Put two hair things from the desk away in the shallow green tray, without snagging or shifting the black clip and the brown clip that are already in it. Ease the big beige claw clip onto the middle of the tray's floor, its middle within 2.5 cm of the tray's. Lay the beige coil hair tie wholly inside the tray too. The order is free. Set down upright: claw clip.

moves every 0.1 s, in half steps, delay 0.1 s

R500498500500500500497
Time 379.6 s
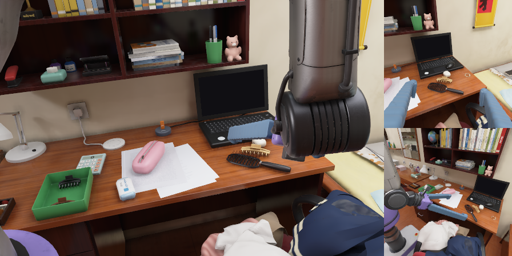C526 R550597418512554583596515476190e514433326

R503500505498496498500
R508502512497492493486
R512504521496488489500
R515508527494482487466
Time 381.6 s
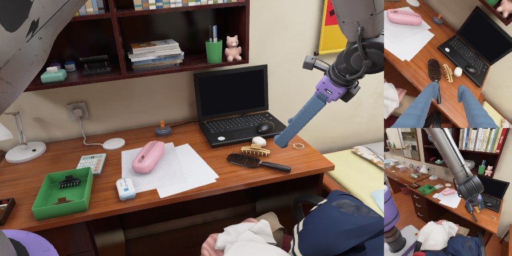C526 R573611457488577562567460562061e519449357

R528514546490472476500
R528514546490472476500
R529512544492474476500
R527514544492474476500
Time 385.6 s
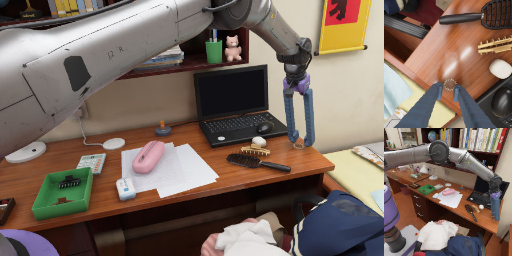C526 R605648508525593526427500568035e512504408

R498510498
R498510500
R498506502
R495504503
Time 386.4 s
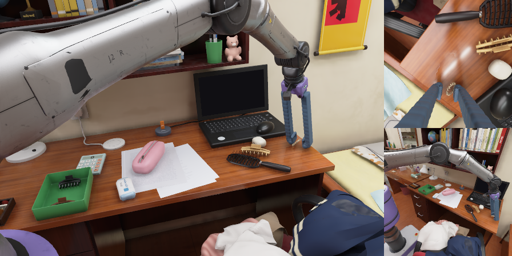C526 R604651510524593527427500568035e511507409

R496508499
hold
R500500500
hold
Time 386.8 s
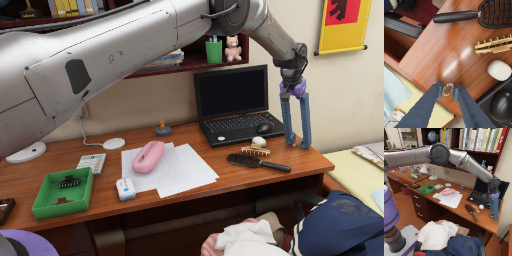C526 R603652510525593526427500568035e511507410

R500500500500500500490
R500500500500500500490
R500500500500500500490
R500500500500500500476
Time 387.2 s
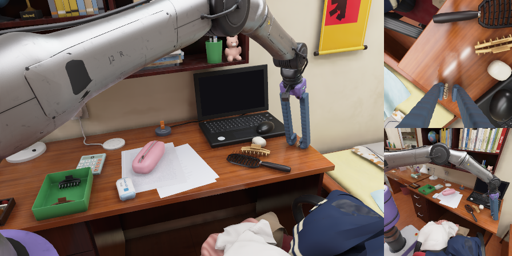C526 R603652510524593526427500568025e511507410

hold
hold
hold
hold
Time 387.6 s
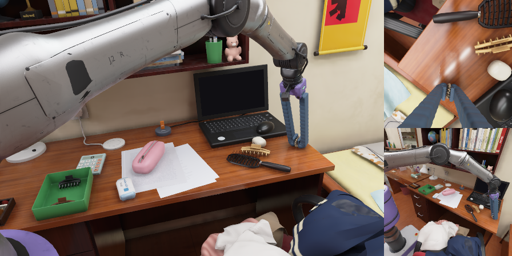C526 R603652510524593526427500568007e511508410

R500494500
R500482500
R498462498
R495442495
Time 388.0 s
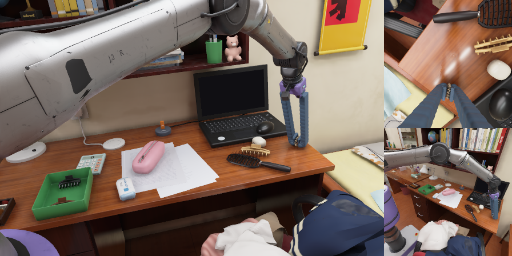C526 R603650510524593526427500568007e511507410

R495448493
R499472496
hold
hold
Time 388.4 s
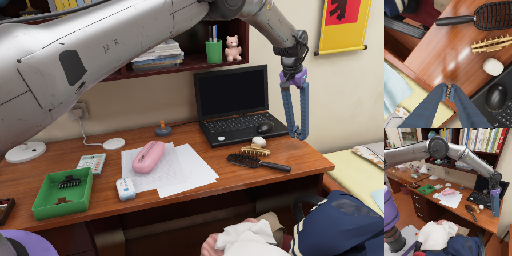C526 R602642510524593526427500568007e510499409

hold
R489470496501500496500
R475446491
R448434482498498498500
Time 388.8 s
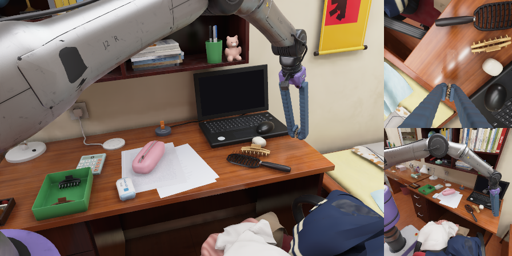C526 R601639510526593527427501568007e509497408

R425452474494494499500
R406470468492494501500
R394476466491494502500
R392488466491492502500
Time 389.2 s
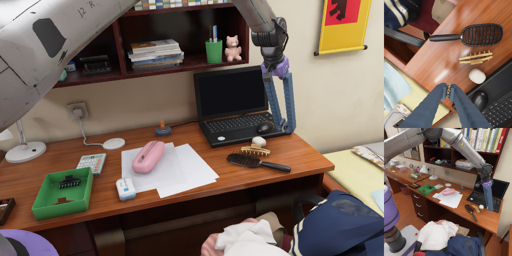C526 R584630504527592527424504565007e499475406

R393496464491490504500
R393496464493490505500
R393498464493490503500
R394498466493490503500
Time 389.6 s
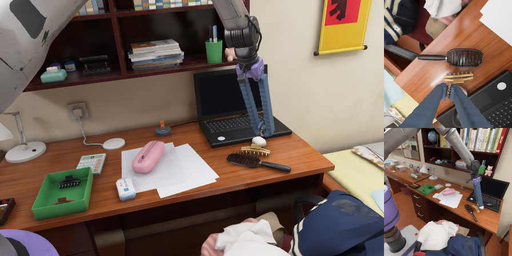C526 R560629497526593525420506559007e488460404

R392498466493490503500
R395498464495490503500
R392498466497488504500
R394496466497488504500
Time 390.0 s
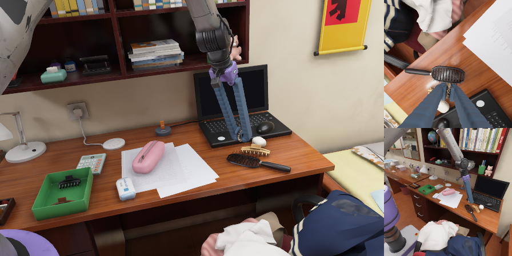C526 R537629490524594526416507553007e476449403

R392498466497488504500
R393498464499488506500
R393498464499486506500
R393500464499486504500
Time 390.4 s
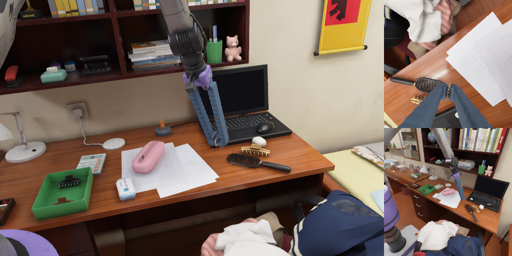C526 R514629483520594528411506545007e466440401

R394500466499488504500
R413500474499490504500
R435502478499492504500
R443506479501492504500
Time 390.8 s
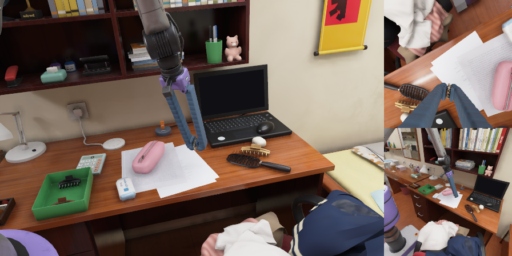C526 R495628477516594529407505537007e457434398

R447504480501494504500
R456502484502496502500
R468502488500496502500
R477504490
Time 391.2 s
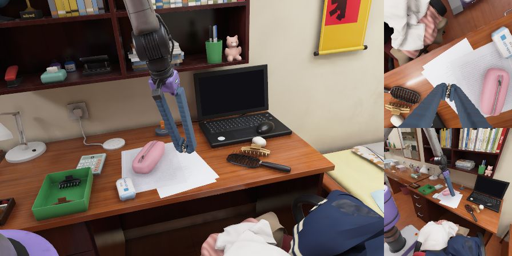C526 R485629475513594531406502533007e454432397

R481502490500498502500
R481500492
R483500495502498502500
R483500493
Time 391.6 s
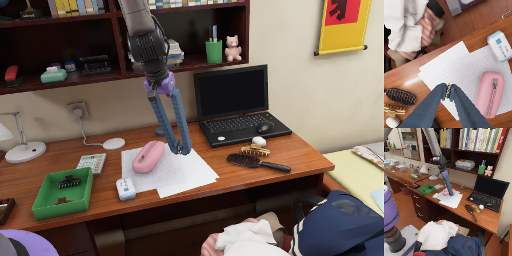C526 R481629473512594531405502532007e452431397

R485500491500496500500
R483498491
R483498495
R483498495502498500500
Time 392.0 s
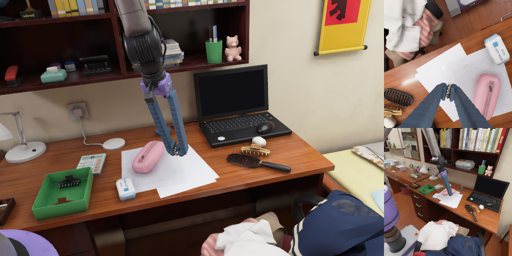C526 R478629472511594531405501530007e451431397

R483498493
R485498493502498500500
R483500493
R475500491500498500500
